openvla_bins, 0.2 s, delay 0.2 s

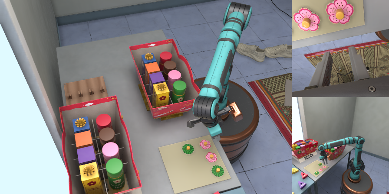R 311 169 1300, 36 57 74, -23 -71 66, 30. Base. Camera 1188, 1 -64 -77

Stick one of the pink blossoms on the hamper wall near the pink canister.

122 146 128 134 136 119 69 128 128 128
